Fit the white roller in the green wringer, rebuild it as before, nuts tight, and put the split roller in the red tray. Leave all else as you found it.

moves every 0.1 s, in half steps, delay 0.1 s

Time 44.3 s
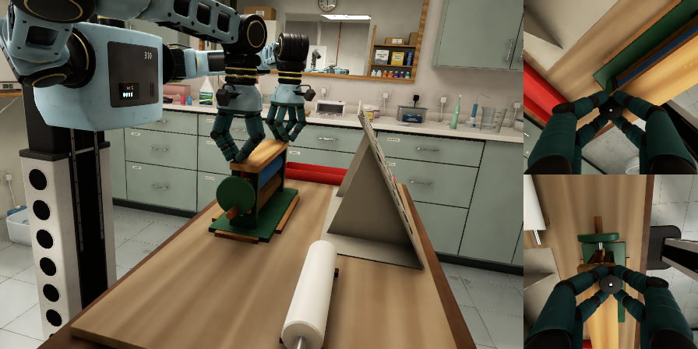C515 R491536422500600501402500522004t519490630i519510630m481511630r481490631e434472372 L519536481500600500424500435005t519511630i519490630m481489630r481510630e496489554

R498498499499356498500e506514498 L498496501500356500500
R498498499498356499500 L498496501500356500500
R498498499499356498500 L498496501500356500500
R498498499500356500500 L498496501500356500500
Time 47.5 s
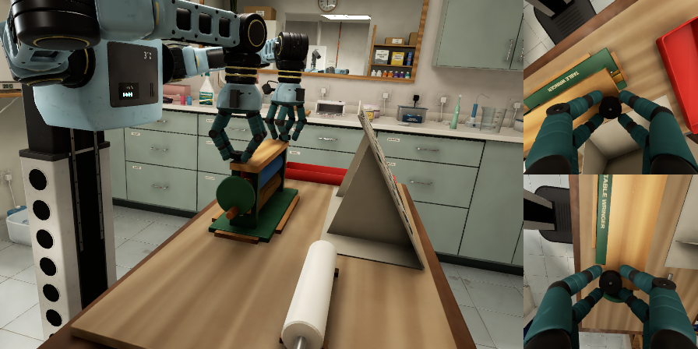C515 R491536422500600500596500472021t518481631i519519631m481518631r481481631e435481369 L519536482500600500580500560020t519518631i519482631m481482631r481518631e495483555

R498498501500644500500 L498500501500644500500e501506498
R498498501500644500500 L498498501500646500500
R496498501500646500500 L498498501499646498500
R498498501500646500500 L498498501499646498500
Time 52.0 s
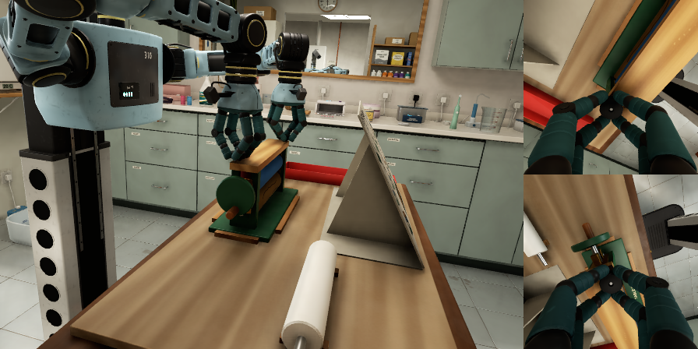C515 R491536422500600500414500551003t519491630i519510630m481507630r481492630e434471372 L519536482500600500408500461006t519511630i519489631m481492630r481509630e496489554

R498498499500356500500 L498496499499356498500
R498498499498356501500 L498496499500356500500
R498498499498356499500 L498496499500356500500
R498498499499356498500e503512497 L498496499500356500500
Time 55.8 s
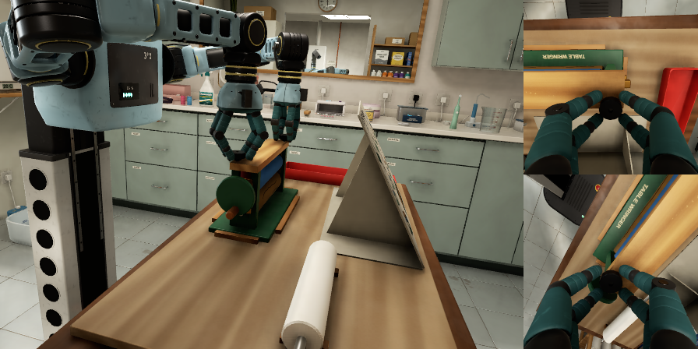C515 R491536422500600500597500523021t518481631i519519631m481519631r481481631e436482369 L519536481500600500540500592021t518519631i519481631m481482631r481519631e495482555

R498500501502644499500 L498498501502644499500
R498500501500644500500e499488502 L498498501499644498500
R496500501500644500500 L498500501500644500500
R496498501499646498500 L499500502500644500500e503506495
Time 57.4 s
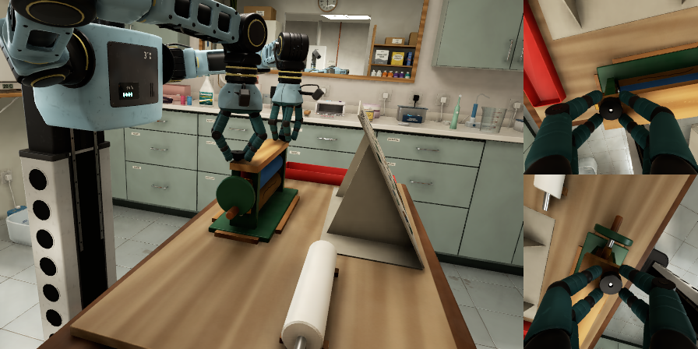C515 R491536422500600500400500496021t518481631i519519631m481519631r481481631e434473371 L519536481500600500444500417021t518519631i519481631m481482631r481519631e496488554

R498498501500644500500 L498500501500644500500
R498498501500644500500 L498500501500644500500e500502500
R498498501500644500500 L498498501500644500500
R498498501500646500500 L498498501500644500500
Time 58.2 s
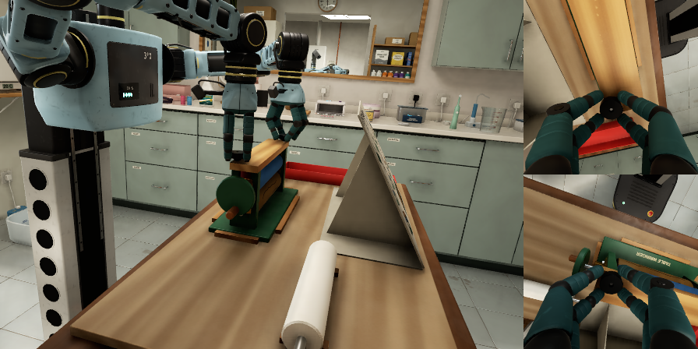C515 R491536422500600500506500600015t518484631i519516631m481516631r481484631e433467374 L519536481500600500423500564016t518515631i519483631m481484631r481516631e496490554

Ri500495500m500495500r500505500 L499498502500554500500i500504500m500504500r500495500
R498498501500520500500t500502499i500497499m500497499r500503499 Li500504500m500504500
Rt500503498i500493497m500493497r500507497 Lt500499499i500502499m500502499r500498499
Ri500492496m500492496r500507496 Lt500494498i500507497m500508497r500492497
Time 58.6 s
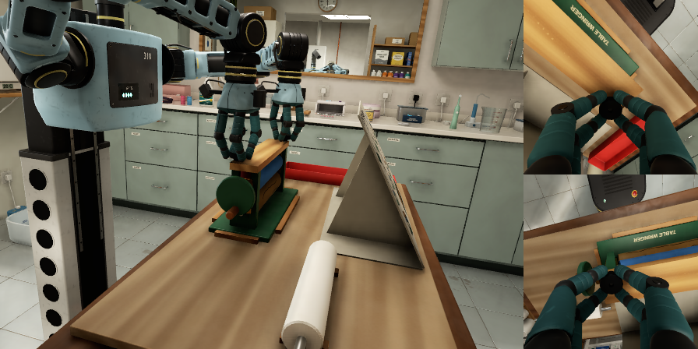C515 R491536422500600500547500588007t518489631i519512631m481513631r481488631e433464375 L519536481500600500458500591007t519511631i519487631m481487631r481512631e496491554

Lt500491496i500512495m500513494r500487494
R498498501500474500500t500503498i500491496m500492496r500508496 L498498501500474500500t500491496i500512495m500513494
R498498501500430500500t500504498i500490496m500491496r500510496 L498498501500430500500m500511495
R498498501500390500500t500502499i500494497m500495498r500507497 L498498501500390500500e499488498
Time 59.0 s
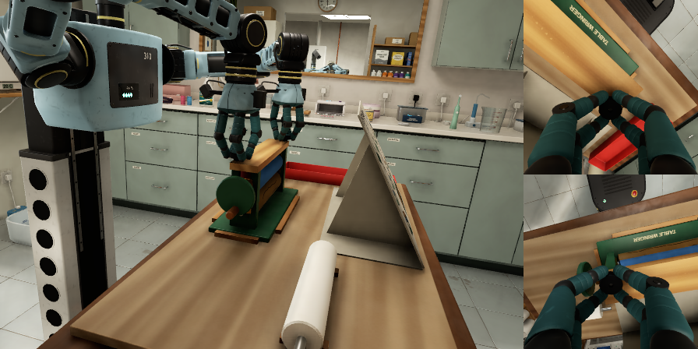C515 R491536422500600500545500589005t518490630i519511630m481511630r481488630e433465375 L519536482500600500456500590003t519509630i519490630m481491629r481508630e496491554

R498496501500368500500t500501500 L498496501500366500500t499495498i500508497m500507498r500493497
R498496501500360500500t500502500i500493497m500494498r500508497 L498496501500358500500t499494498i500509496m500508497r500492496
R498498501500358500500t500503499i500491496m500493497r500510496e504518493 L498496501500356500500r500491496
R498498501500356500500t500504498i500490495m500491496r500511495 L498498501500356500500m500509496
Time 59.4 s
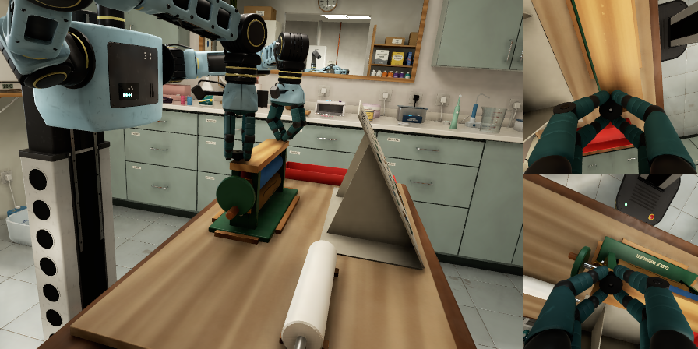C515 R491536422500600500469500595005t518490630i519511630m481511630r481488630e433469373 L519536481499600500405499532001t519508630i519491630m481492629r481508630e496489554

R498498501500356500500 L498498501499356498500t499493497i500509496
R498496501500356500500 L498498501500356500500
R498496501499356498500i500490496m500492497 L498498501500356500500
R498496501500356500500t500503499e503514495 L498496501500356500500
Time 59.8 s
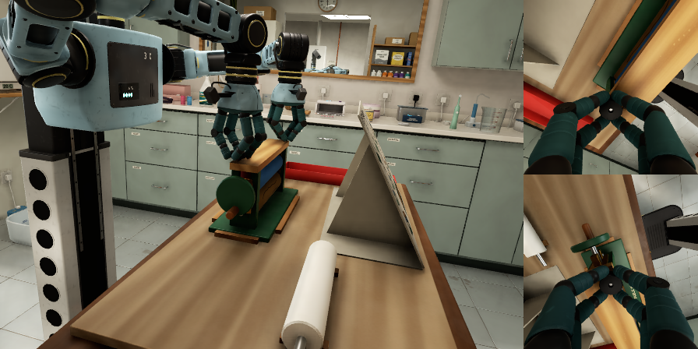C515 R491536422500600500414500550004t519491629i519511630m481510630r481488630e434472372 L519536481500600500408500461001t519508630i519491630m481492629r481508630e496488554

R498496501500356500500 L498496501500356500500
R498496501500356500500 L498496501500356500500
R496496501500356500500 L500496500500356500500e499490498
R496496499500356500500 L500496500502356499500
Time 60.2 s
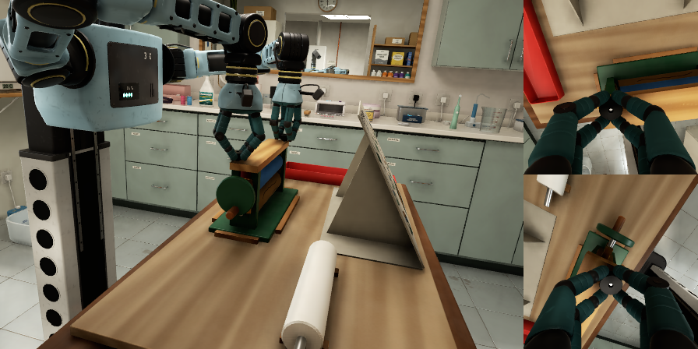C515 R491536422500600500405500470004t519490629i519511630m481510630r481488630e434474371 L519536481500600500466500406001t519508630i519491630m481492629r481508630e496488554

R496496499499356498500r500511495 L500496500502356499500
R498496501499356498500i500491496m500493497r500512495e501512498 L498498501500356500500
R498496501500356500500 L498496501500354500500e499486496
R498496501500356500500 L499496502500354500500
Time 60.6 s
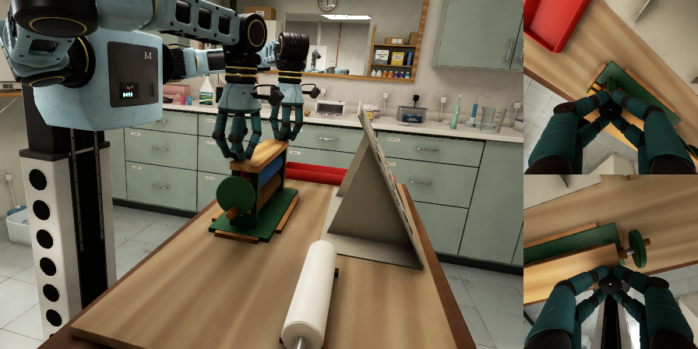C515 R491536422500600500457500410004t519490629i519510630m481510630r481488630e435477370 L519536481500600500547500412001t519508630i519491630m481492629r481507630e496486554

R498496501500356500500 L499496502500356500500t499494498m500508497
R496496499500356500500 L499496502500356500500
R496496499500356500500t500505499i500490496m500493497r500513495e504512499 L498496501502356499500
R496496499500354500500 L498496501502356499500t500495498i500508497m500508497r500492497
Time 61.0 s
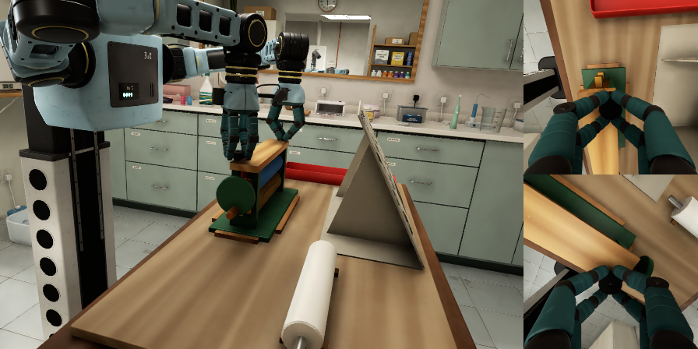C515 R491536422500600500538500407004t519490629i519510630m481510630r481488630e435479370 L519536481500600500597500475001t519508630i519491630m481492630r481507630e496485555

R496496501499354498500 L498496501500356500500i500507497m500507497r500493497
R498496501499356498500t499505498i500488495m500491496r500510496 L498498501500356500500t500496499i500507498m500506498r500494498
R498496501500356500500e504510501 L498498501500356500500t499497499i500506498m500505498r500495498
R498496499498356501500 L498498501500356500500i500505498r500496498
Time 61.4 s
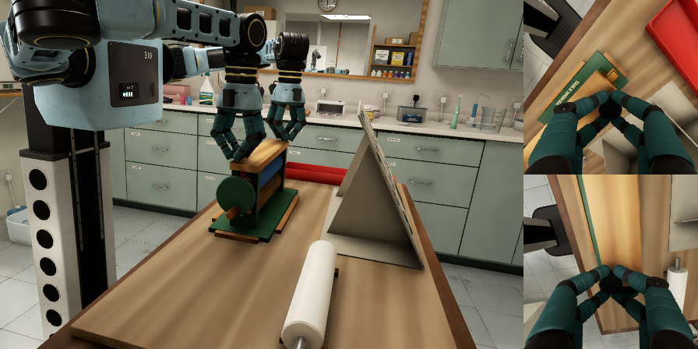C515 R491536422500600500594500466002t519492629i519511630m481509629r481491629e435482369 L519536481500600500584500555001t519508630i519490630m481491630r481507630e495483554

R498496499498356501500 L498498501500356500500t499498499m500504499r500497499e497484497
R498496499500378500500t499502499i500491496m500494497r500507497 L498498501500378500500t499500499i500502499m500501499r500499499
R498496499500420500500t499493501i500502499m500504500r500496500 L498498501500418500500t499508501i500494501m500493501r500508501
R498496499500458500500t499483502i500514501m500516502r500484502 L498498501500458500500t499517501i500484501m500483501r500518501
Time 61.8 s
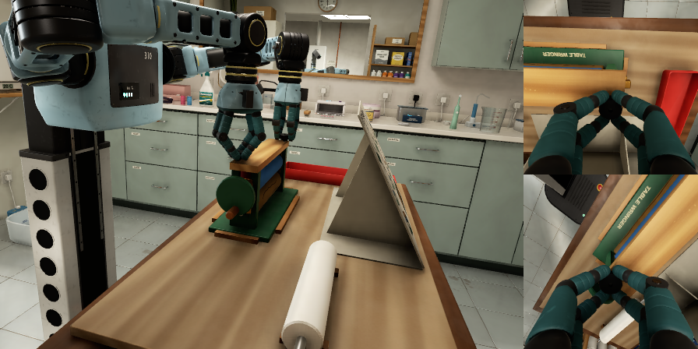C515 R491536422500600500586500550002t519492629i519510630m481508629r481491629e436484369 L519536481500600500512500599003t519509630i519490630m481491630r481508630e495481554

Rt499480502i500518501m500520502r500480502 Lt500519501i500481501m500481501r500520501
Rt500483501i500519501m500521501r500480501 Lt500516500i500482500m500483500r500519500
R498500501t500492500i500512500m500511500r500489500 Lt500507500i500491500m500491500r500509500
Ri500505500m500504500r500496500
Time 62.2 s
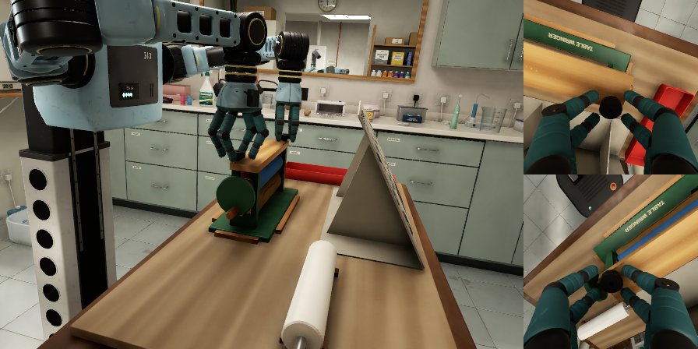C515 R491535422500600500580500560039t518472631i519527631m481528631r481473631e436484369 L519536481500600500500500600040t519528631i519472631m481473631r481528631e495481554

Ri500501500 Lm500499500
R496500501500508500500i500499500 L498498501500508500500
R496500501500546500500e501492502 L498498501500546500500
R498498501500590500500 L498498501500590500500i500501500
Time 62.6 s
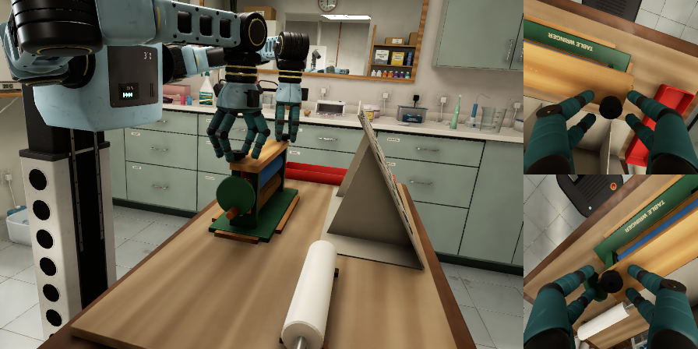C515 R491536422500600500581500559043t518471631i519530631m481529631r481471631e436484369 L519536481500600500501500600043t519529632i519470631m481471631r481529631e495481554

R499498502500624500500 L496498501500624500500
R499498502499640498500 L496498501500638500500
R499500502499644498500e499488502 L498500501499644498500
R498500501499644498500 L498500501499644498500
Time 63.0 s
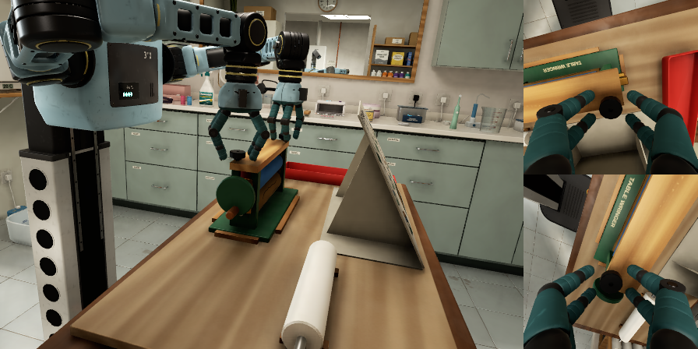C515 R491536422500600500600500504043t518471631i519530631m481529631r481471631e436482369 L519536481500600500557500582042t519529632i519471631m481471631r481529631e495482554

R498498501502644499500 L498498501500644500500
R496498501502644499500e496486501 L496498501500644500500
R498498501502646499500 L498498501500646500500
R498500501500646500500 L498500501499646498500
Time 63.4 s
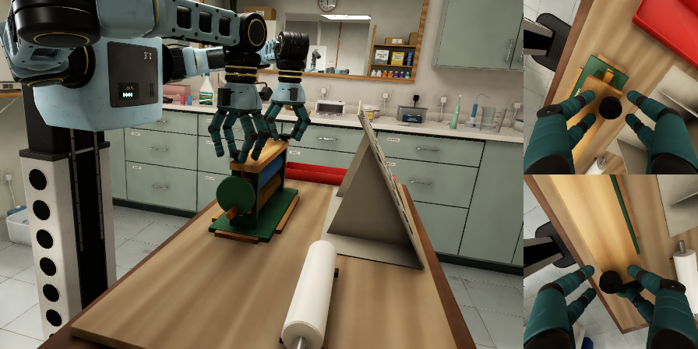C515 R491536422500600500570500428043t518471631i519530631m481529631r481471631e435480370 L519536481500600500599500513042t519529632i519471631m481471631r481529631e496484554

R498500501500644500500 L498500501499644498500e501504498
R498498501500644500500 L496500501500644500500
R498498501500644500500e499484504 L496498501500644500500
R496500501500644500500 L496498501500646500500
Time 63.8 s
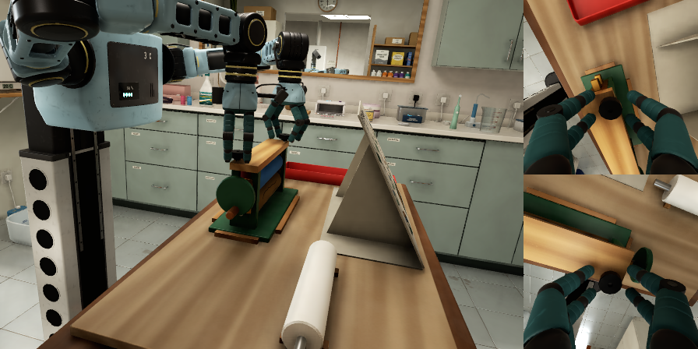C515 R491536422500600500494500400043t518471631i519530631m481529631r481471631e435478370 L519536481500600500576500435042t519529632i519471631m481471631r481529631e496485554

R499498502500644500500 L498498501499644498500
R497500503500646500500e500484506 L499500502499644498500
R498498501500646500500 L499500502499644498500
R498498501500646500500 L498500501500646500500
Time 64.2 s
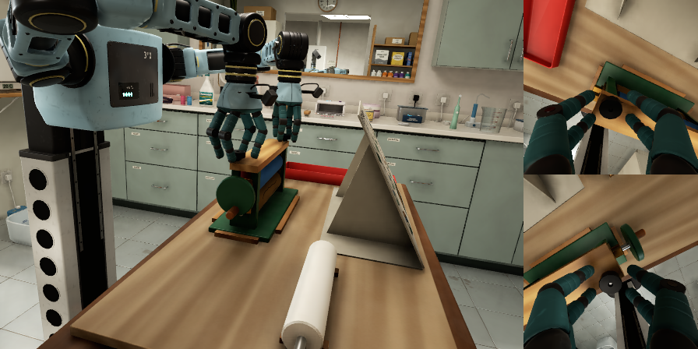C515 R491536422500600500422500438043t518471631i519530631m481529631r481471631e435476371 L519536481500600500503500400042t519529632i519471631m481471631r481529631e496487554

R498498501500644500500e498482507 L498498501500646500500
R498500501500644500500 L498498501500644500500
R498500501500644500500 L498498501500644500500e500502500
R498498501500644500500 L498500501500644500500
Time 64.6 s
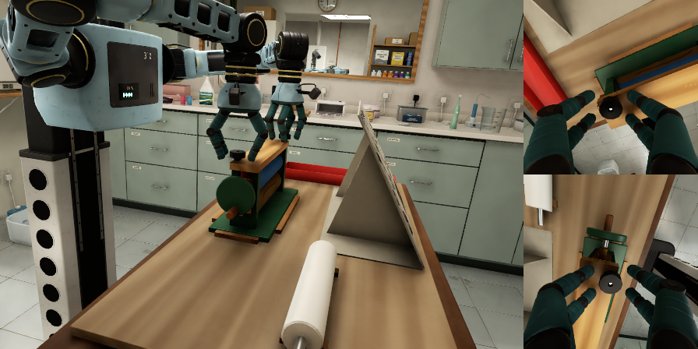C515 R491536422500600500401500516043t518471631i519530631m481529631r481471631e434473372 L519536481500600500428500431042t519529632i519471631m481471631r481529631e496488554

R498498501500644500500 L498498501500644500500
R501498502500638500500e501480510 L499500504500638500500
R514500506500598500500 L503498518499598498500
R529498512500554500500 L508498533499554498500
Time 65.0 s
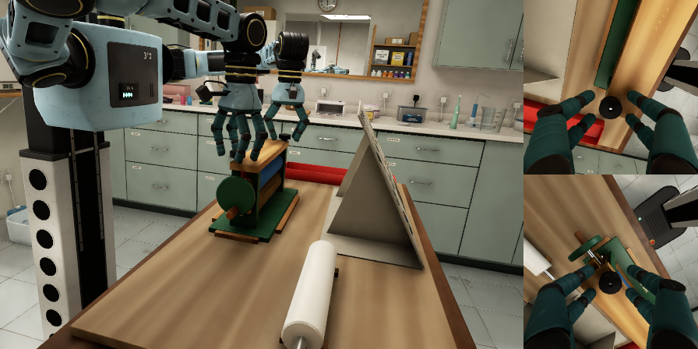C515 R491536422500600500445500584043t518471631i519530631m481529631r481471631e434470373 L519536482500600500400500506042t519529632i519471631m481471631r481529631e496489554

R527500513 L507500531
L504500520
hold
Rt500506500i500494500m500494500r500506500 Lt500493500i500506500m500506500r500494500
